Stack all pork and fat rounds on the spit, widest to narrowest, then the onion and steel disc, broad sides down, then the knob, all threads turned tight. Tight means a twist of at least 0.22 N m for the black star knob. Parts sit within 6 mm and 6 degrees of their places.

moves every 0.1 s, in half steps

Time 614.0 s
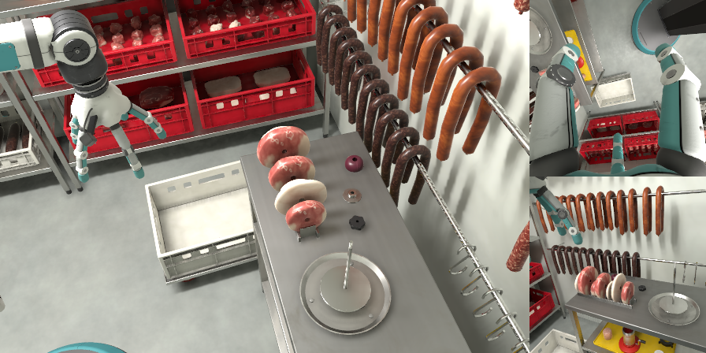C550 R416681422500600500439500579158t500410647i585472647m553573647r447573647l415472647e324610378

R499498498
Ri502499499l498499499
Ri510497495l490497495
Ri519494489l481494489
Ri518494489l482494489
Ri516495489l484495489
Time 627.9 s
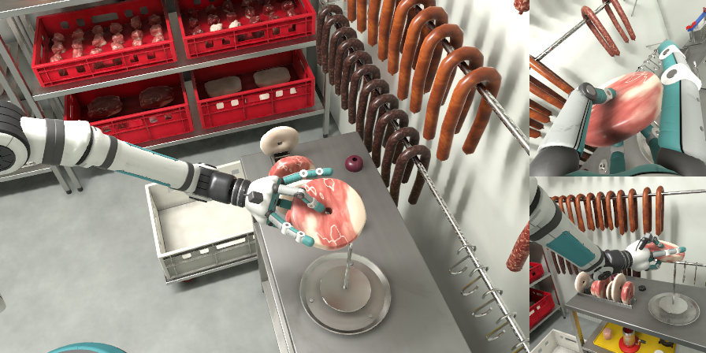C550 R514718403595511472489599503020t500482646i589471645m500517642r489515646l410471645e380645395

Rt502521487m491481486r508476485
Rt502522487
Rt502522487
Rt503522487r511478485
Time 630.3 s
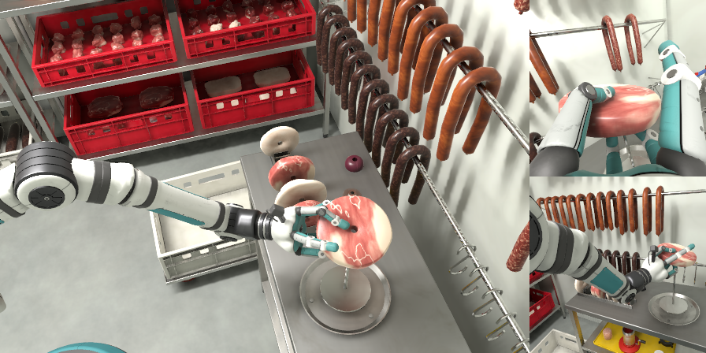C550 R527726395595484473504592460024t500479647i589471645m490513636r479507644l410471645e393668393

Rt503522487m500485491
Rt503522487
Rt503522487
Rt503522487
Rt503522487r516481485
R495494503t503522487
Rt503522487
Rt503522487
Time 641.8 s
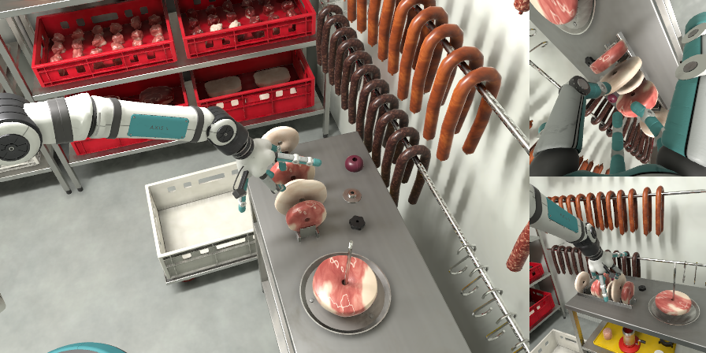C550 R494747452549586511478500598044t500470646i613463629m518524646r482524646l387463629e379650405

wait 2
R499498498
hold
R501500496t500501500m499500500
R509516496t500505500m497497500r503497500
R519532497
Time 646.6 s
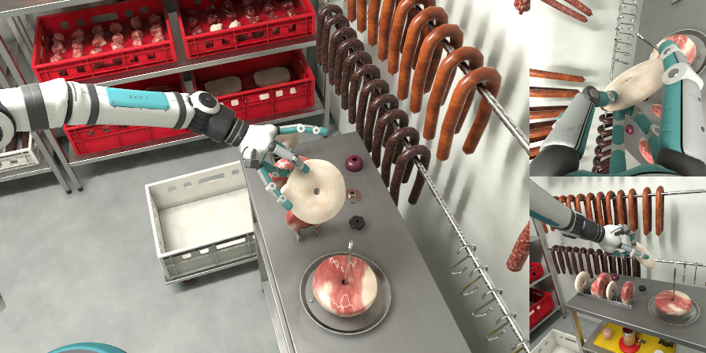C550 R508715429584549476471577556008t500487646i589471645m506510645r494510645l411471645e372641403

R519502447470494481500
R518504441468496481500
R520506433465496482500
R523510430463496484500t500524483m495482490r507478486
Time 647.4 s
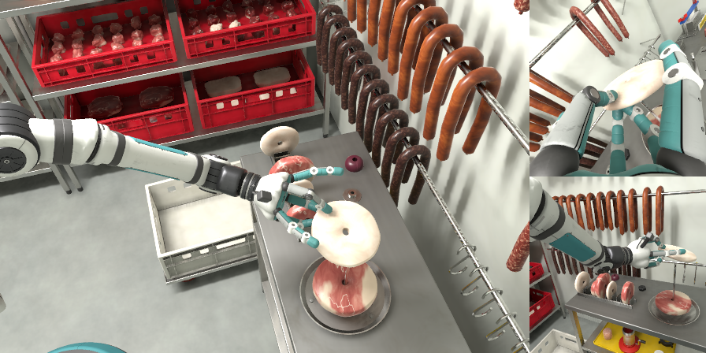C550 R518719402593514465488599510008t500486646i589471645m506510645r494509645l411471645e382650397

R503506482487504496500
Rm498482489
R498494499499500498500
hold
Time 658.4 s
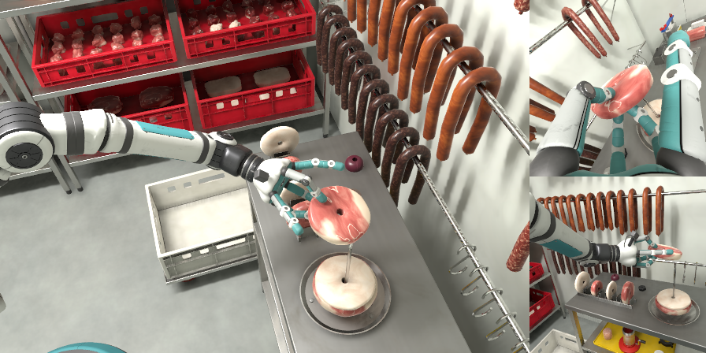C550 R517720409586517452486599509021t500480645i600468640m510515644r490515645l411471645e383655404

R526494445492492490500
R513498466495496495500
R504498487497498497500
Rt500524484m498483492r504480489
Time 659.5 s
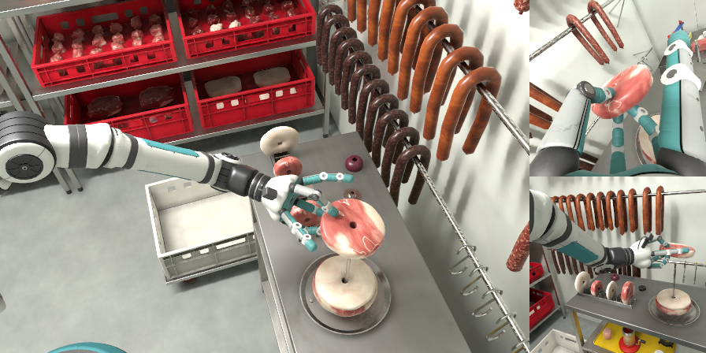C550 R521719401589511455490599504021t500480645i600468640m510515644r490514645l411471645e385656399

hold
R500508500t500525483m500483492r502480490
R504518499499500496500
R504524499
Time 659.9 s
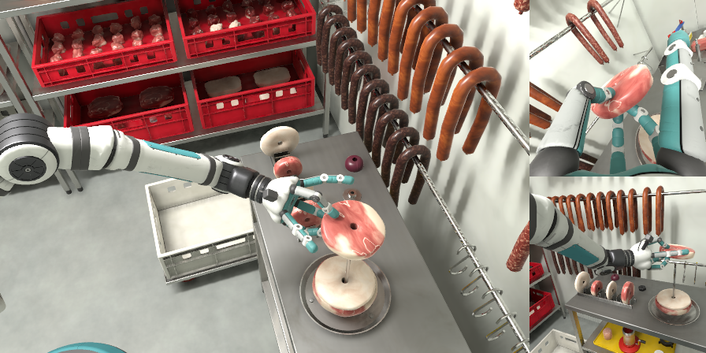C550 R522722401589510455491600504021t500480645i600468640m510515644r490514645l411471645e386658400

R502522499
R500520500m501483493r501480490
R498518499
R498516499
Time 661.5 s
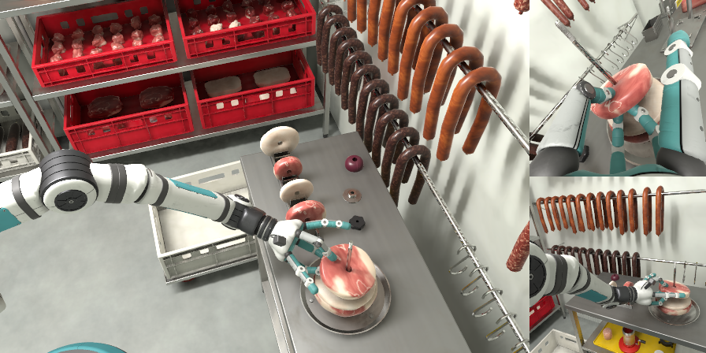C550 R522765401587522456480598509021t500480645i600468640m511515644r490514645l411471645e394684402

hold
hold
R499498498t500519488m498489495r502486493
Rt500507497m501496499r500495498
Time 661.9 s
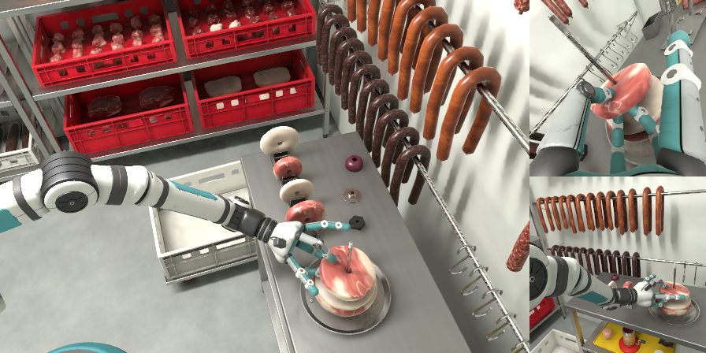C550 R522766401587522457480597510021t500480645i600468640m511515644r490515645l411471645e394685402

R496500499t500499500m501500500r499500500
R494500500m501500500r499500500
R486502505m501500500r499500500
R479504509t500500499
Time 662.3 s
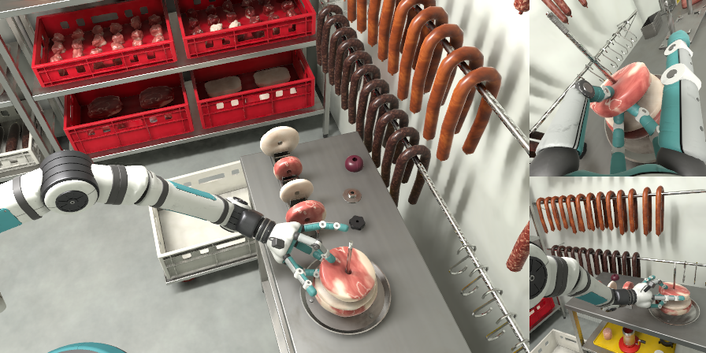C550 R520767402587522457480597510026t500478646i600468640m512517645r489517646l411471645e394684402

R469504514t500498499m502501499r498501499
R462502519502502501500t500493500i504499497m505505500r494505500l492497496
R449498526510502503500t500492501i507498495m506507500r492507500l487496492
R440492535518504503500t500495501m507507501r493507500l487496492
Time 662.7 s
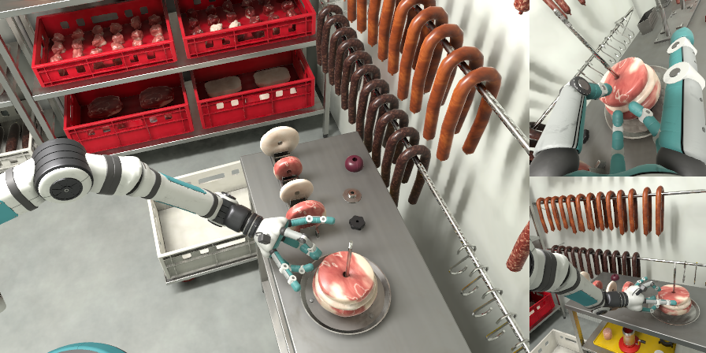C550 R511767407587525457479597515040t500471646i604467637m516522645r484522646l403468641e392679405

R431484554530508504500t500498501i507497494m503503501r497503501l487496491
R428474572540508507500i506498495m500501501r500501501l490497493
R431466587543508508500i506498495
R439464595543508508500i505499496l494498496
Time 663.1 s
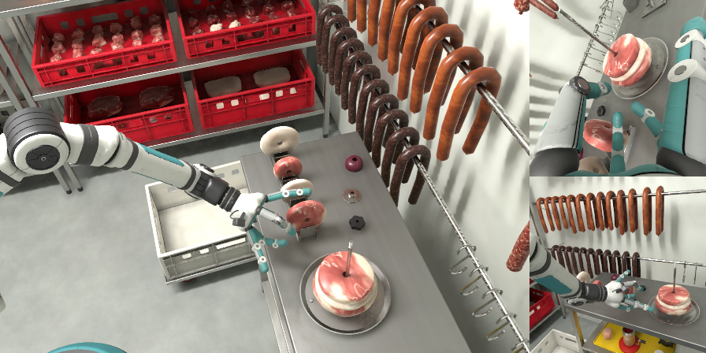C550 R497762423583540462477588542044t500470647i611464631m518525646r482525647l392465633e384665412

R447464602543508508500i503499497l495498496
R453466603543508508500
R460468607543508508500
R464470608543506508500
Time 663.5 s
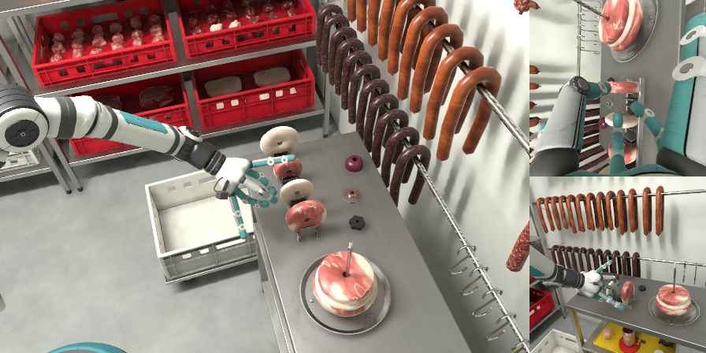C550 R487756447579555473476568569044t500470647i613463629m517524646r482524647l388463630e375656417

R468472609542506507500
R470478610542506507500
R473482613542504507500
R476488612542504507500
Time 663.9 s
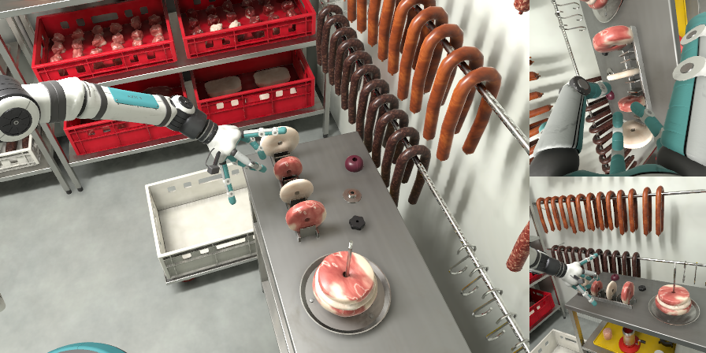C550 R480752475574566490477539589044t500470647i613463629m517524646r482524647l388463630e370655424

R479494613542504507500
R482500611542504507500
R486508604540502507500
R492512591538500506500
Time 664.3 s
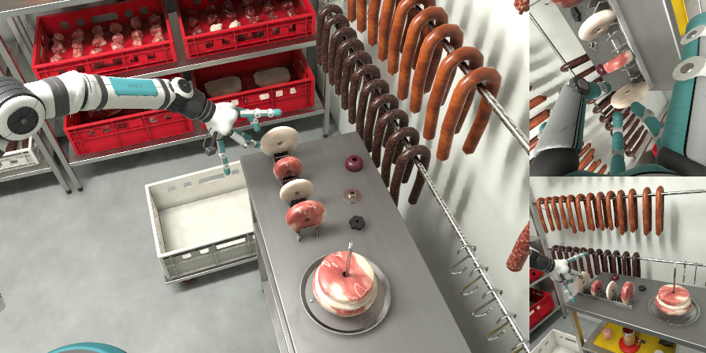C550 R477754497571570506478514597044t500470647i613463629m517524646r482524647l388463630e369660429

R498514568529500506500
R500514544521500506500
R501508519512498503500
hold
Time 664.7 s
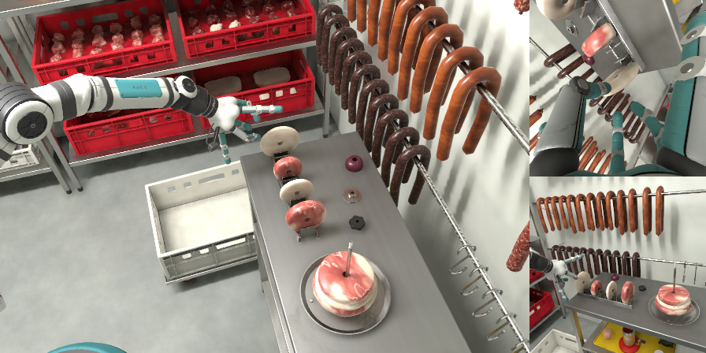C550 R477756506569571515478500597044t500470647i613463629m517524646r482524647l388463630e370665431

hold
hold
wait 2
R501500496
R502500494
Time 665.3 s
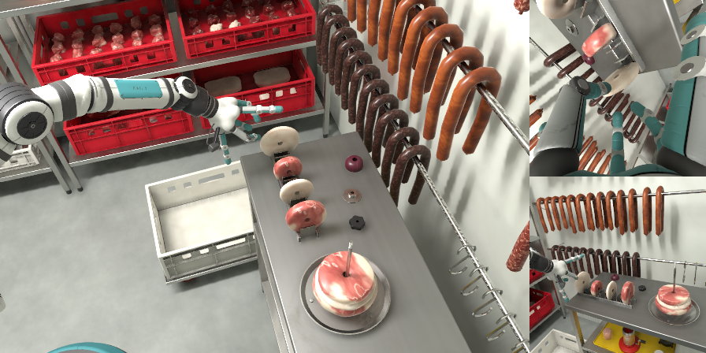C550 R477756505569571516477500597044t500470647i613463629m517524646r482524647l388463630e370665431

hold
hold
hold
R513512499t500504500m499498500r502497500
R526528503t500505500m498496500r503496500
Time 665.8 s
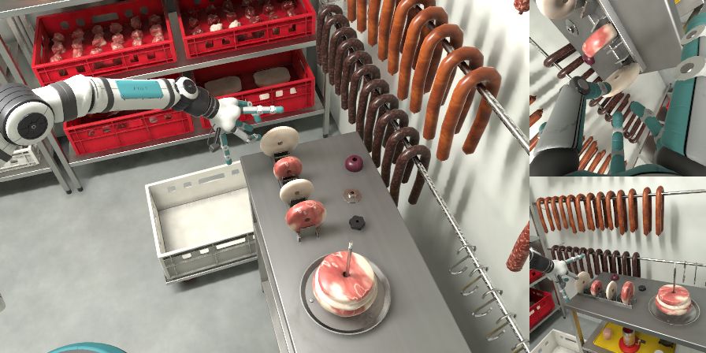C550 R478757505569571516477500597043t500471647i613463629m517524646r483524647l388463630e371667431

R532534505r503496500
R530528504t500501500m499499500r500499500
R527524501t500505498i498500501m498497499r502496498l501501501
R521520500502500499500t500501500i499500500m499500500r501499500l499500499
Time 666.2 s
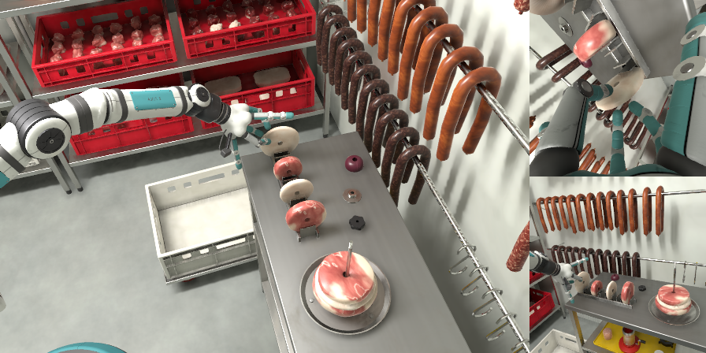C550 R485765507569571515477501597035t500475646i612463629m516521646r485521646l388463630e374678432

R513510499t500502499m499499499r501499499l500500499
Rt500504498i498501502m497496498r503496498l503501502
Rt500499501i501500500m500499501r500500501l499500499
Rm500500501
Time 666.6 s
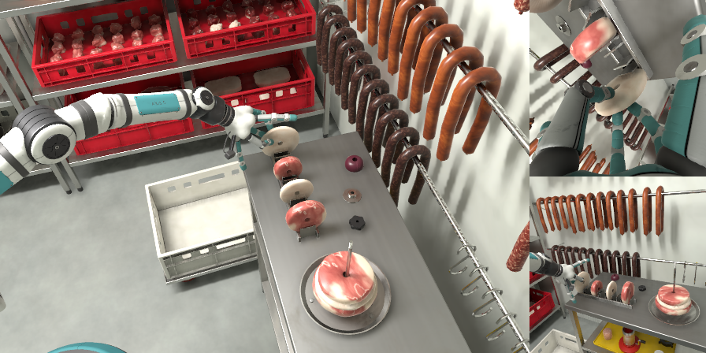C550 R487766507569571516478500597028t500479645i611464630m513518645r487518645l389464631e375681432

Rt500498502i502500499
Rt500503500m498498500r502498500
Rt500505500m497497500r503496500
Rt500505500m497496500r503496500
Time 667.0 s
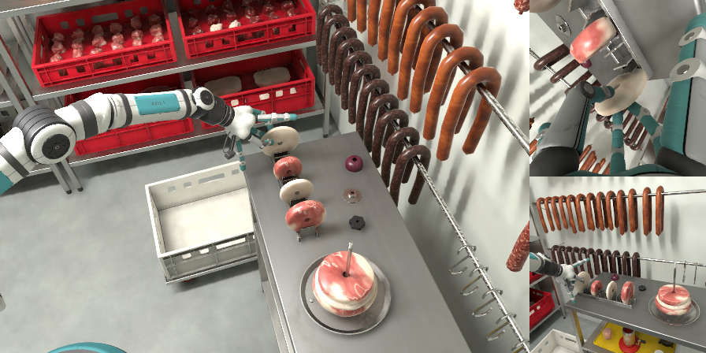C550 R487766507569570516477500597027t500479646i613464629m513518646r487518647l387463629e375681432

Rt500505500m498496500r503496500
Rt500505500m498496500r503495500
Rt500505500m497496500r503495500
Rt500505500m497496500r503495500
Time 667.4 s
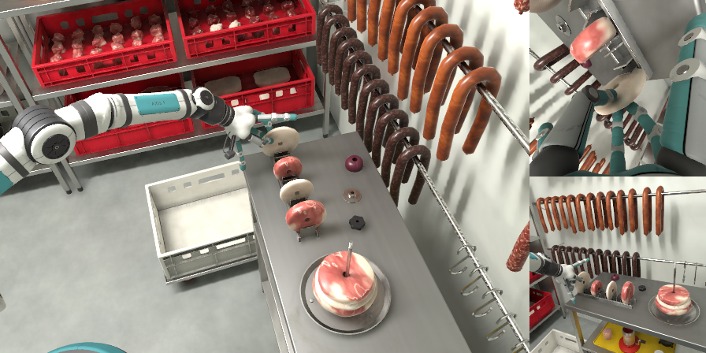C550 R487766507569570516477500597017t500485647i613464629m510514647r490513647l387463629e375681432

Rt500501500m497496500r501499499
Rt500502499m499499500r502498499
Rt500512493i498500501m495492494r507491493l503501503
Rt500521486i496501504m490486489r511484488l505501505
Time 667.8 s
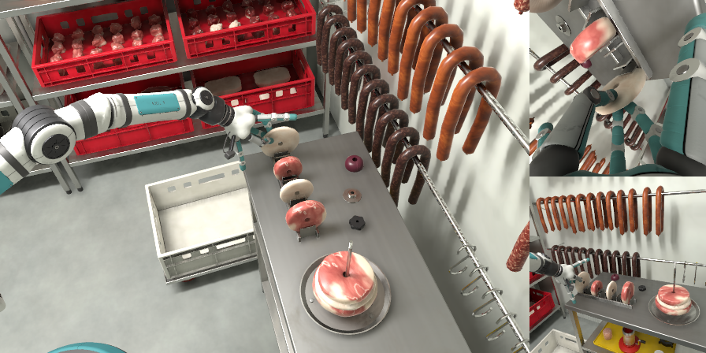C550 R487766507569571516477500597014t500486647i612464630m509512647r492512647l387464629e375681432

R499494496t500526481i493502506m487481484r514479484l506502505
R499478498i493502505m488482486r512480485l506502505
R499456496498500499500t500524483i493502505l506502505
R500434484488500497500i494502505m489483487l506502505
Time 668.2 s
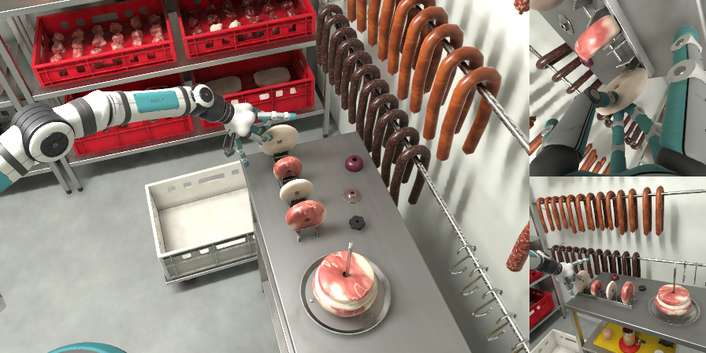C550 R487762507569571516478500597010t500488646i603467637m507511645r493511646l394466635e375679432

R503420466479498494500i494502504l506502504
R511416439465498492500i494502504l506502504
R519416416455496490500r511480486l506502504
R525424401451496489500i496501502l507502504
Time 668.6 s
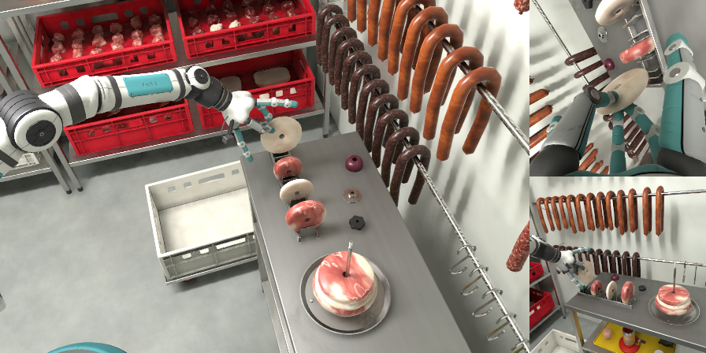C550 R489745495573569500476525594010t500488646i597469641m507511645r493511646l401468640e373668429

R529430396452496487500
R530440390452498487500i496501502m490482487
R531446386451498489500i496501502r510480485l504501502
R534454385453496489500l504501502
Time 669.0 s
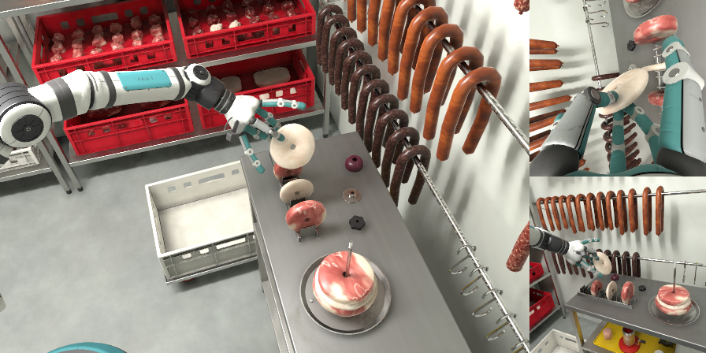C550 R496732472579558480477558578010t500488646i593470643m507511645r493511646l407470643e373659423

R537462381453496489500
R537468380454496487500i498501501r510480486l503501501
R537472380456498488500
R540478378456498488500
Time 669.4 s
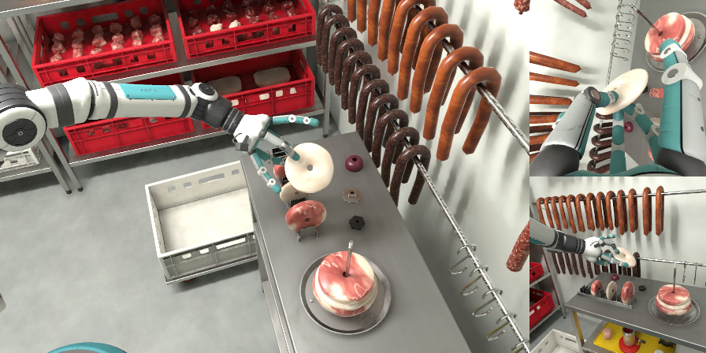C550 R504725446584542465480583553009t500488646i591470645m507511645r493511646l411471645e376654416

R542482377456496488500
R542488377458496488500
R542492379460496489500
R541500383463498490500i499500500m491482487r509479486
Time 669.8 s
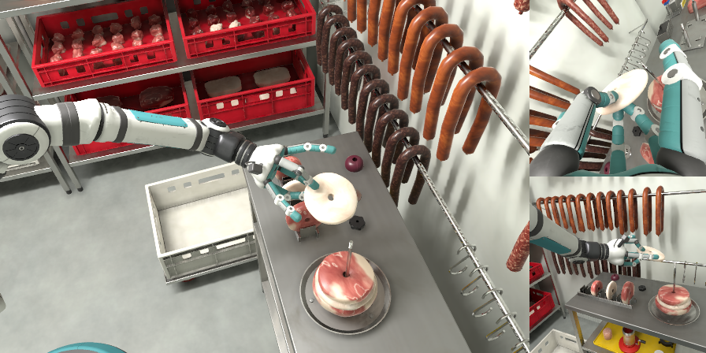C550 R515722417588521457487597520009t500488646i590471645m507511645r493511646l411471645e383655405

R538504392467498491500
R530510415477498494500
R518512441487498496500
R506506471
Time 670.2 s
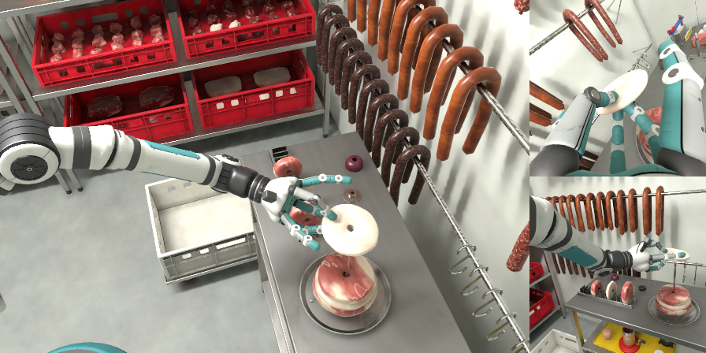C550 R521724401589512456490599506009t500488646i589471645m507511645r493511646l411471645e386658400

R501500490
R498496499499500498500
Rm492482488r509479486
hold
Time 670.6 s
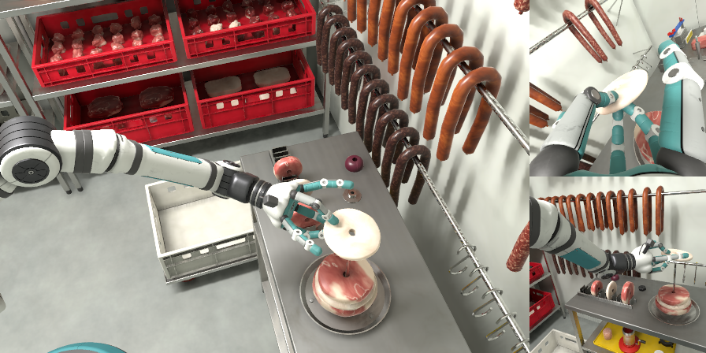C550 R521724400589510456491599505009t500488646i589471645m507511645r493511646l411471645e387659399

hold
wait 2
R496494501
hold
R498496501m493481488r508479486
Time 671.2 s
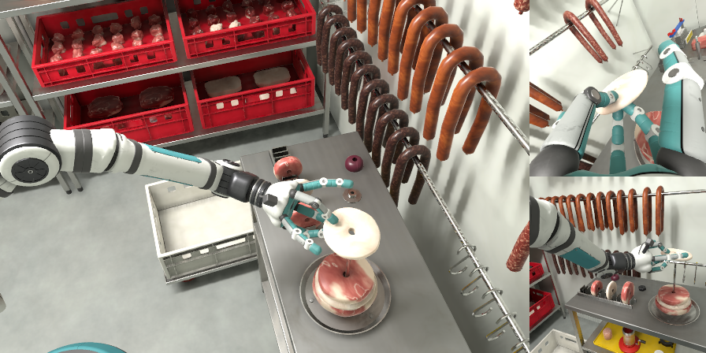C550 R521724400589510456491599505009t500488646i589471645m507511645r493510646l411471645e386658399

hold
hold
R500508500
R502520501
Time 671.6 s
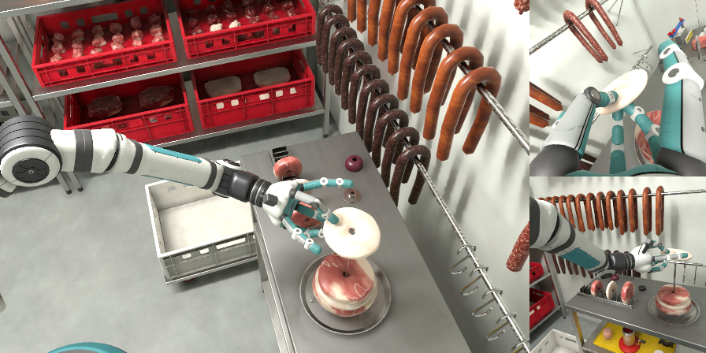C550 R521724401589510456491599505009t500488646i589471645m507511645r493510646l411471645e387659400

R502524501
R499522498
R499518498
R498520499
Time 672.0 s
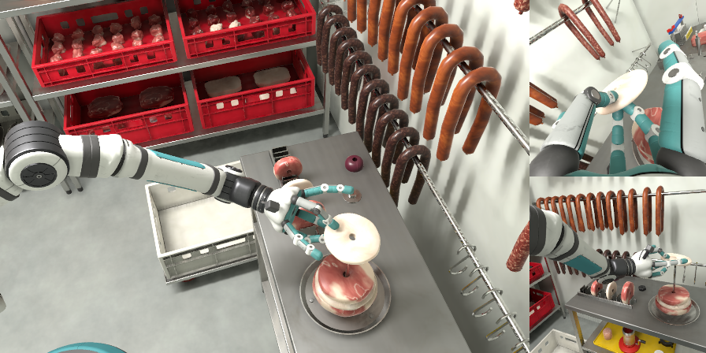C550 R522730401589510456491599505009t500488646i589471645m507511645r493510646l411471645e388663400

R498530499500500500500
R498544499501500502500t500525482m494481488r507479486
R498564499504500507500
R498582499507500512500
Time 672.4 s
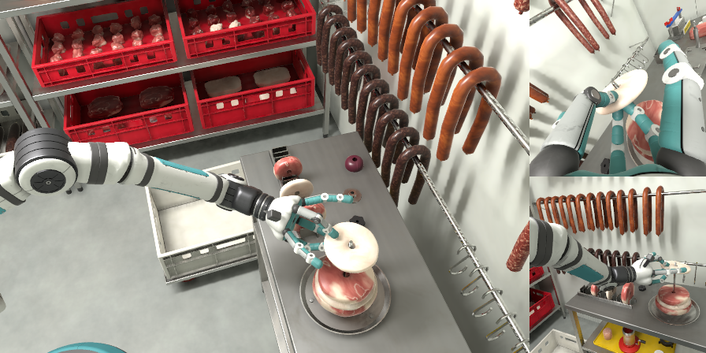C550 R522740401589513456488599506009t500488646i589471645m507511645r493510646l411471645e391669401

R497588497506500514500
R497582497507500512500
R498564499504500507500
R498542499501500504500
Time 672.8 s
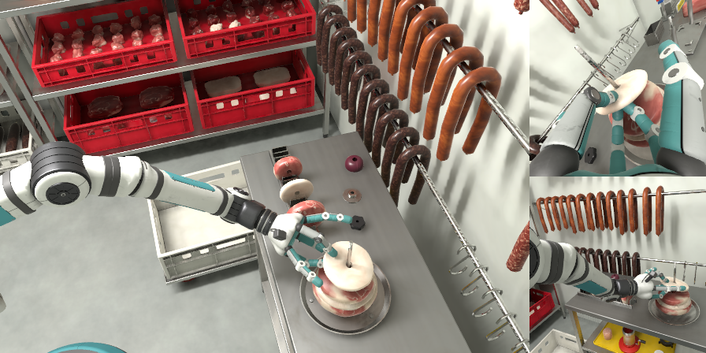C550 R522758401587523456480597511009t500488646i589471645m507511645r493510646l411471645e393678401

R498520499
hold
hold
R496496501502500501500t500519487m494487492r505484490
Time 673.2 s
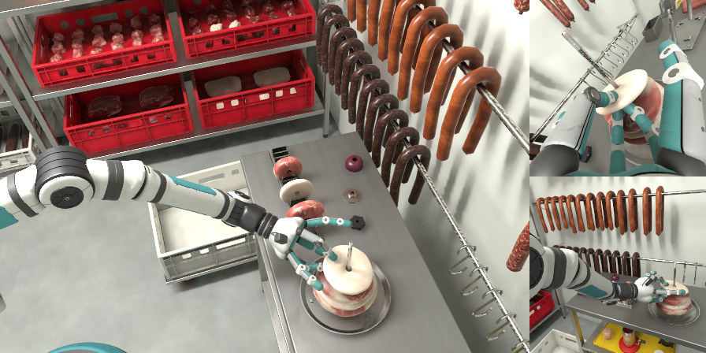C550 R522761401587524456479597511009t500488646i589471645m507511645r493510646l411471645e394680402

R494496500t500507496m499495497r502494497
R493496502t500499500m501500500r500501500
R491496502m501500500
R486496506m501500500r499500500
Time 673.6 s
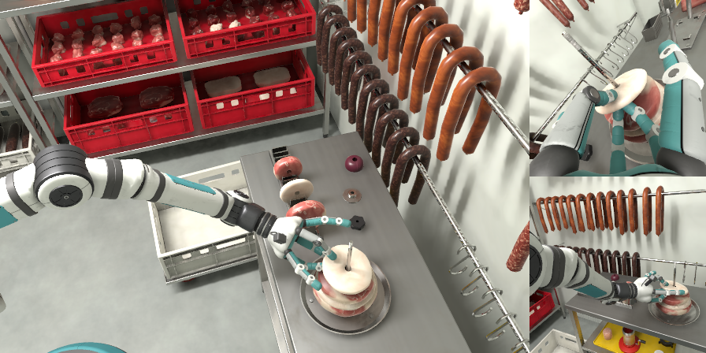C550 R521761401587525456478597511014t500485647i589471645m508512646r492512647l411471645e393679402

R476498510t500500499m500500499r499500499
R467504514t500498499m502502499r498501499
R464508517t500493499i508498496m505506499r495505499l492497496
R463502521510504503500t500489500i515495491m508510501r492509500l487496492
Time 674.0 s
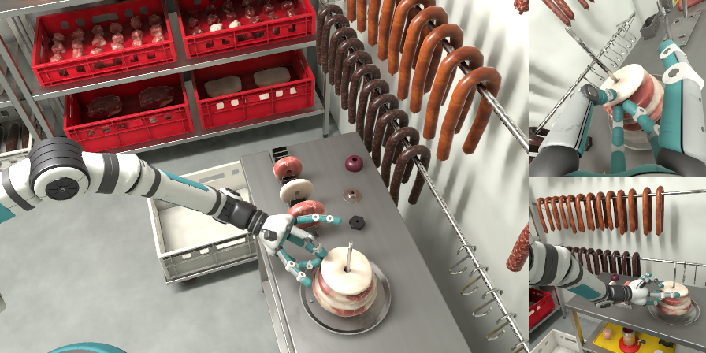C550 R516762404587524457478597511018t500483646i590470644m510514645r490514646l410471645e392676404

R463494523523506508500t500488501i516495490m508511502r492511501l487496492
R463484529534510511500t500491501i515495490r494508501l487496491
R466478534542514514500i510497493m503503501l491497494
R469474539545514517500i507498494m501501500l493498495
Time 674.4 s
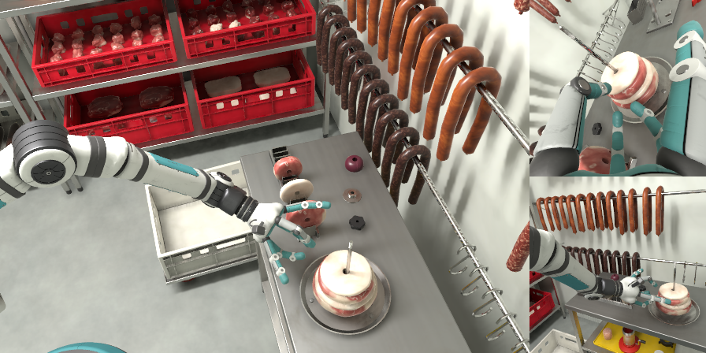C550 R508760411581540458473590535043t500471647i609465633m517524647r483524646l395466635e387666406

R472474540545514517500l494498496
R475476539543514516500i502499498l495498496
R479480538539512515500i504499496
R482480536538510514500i504499496
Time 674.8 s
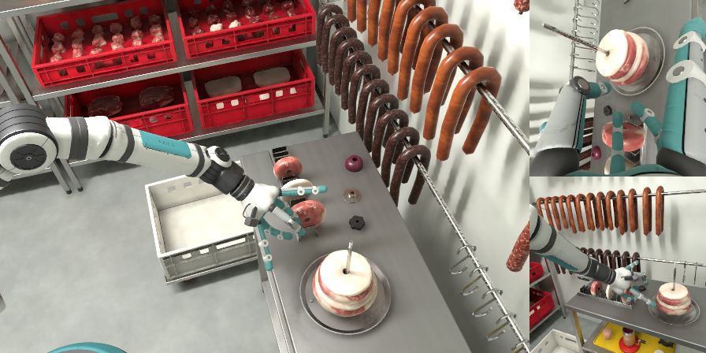C550 R502756420572561467469571563044t500470647i610464632m518524647r482524647l388463630e383657406

R482482535538510514500i503499497
R483484533536510512500i502499498
R485488531534510511500
R488490530532510513500i503499497
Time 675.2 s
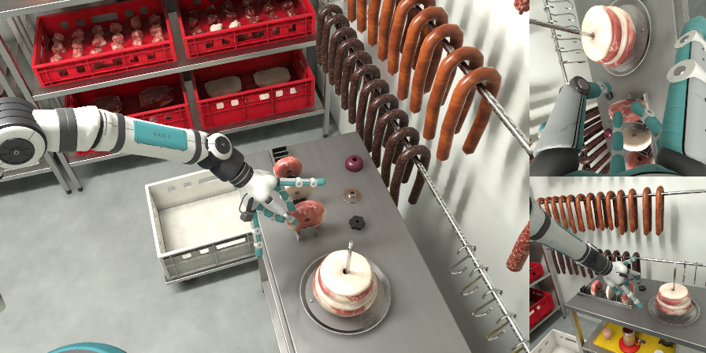C550 R498753429562576482469546584044t500470647i611464631m518524647r482524647l388463629e380651404

R490490528532510513500
R492492529532510511500
R493496527530510510500
R495502526530508510500
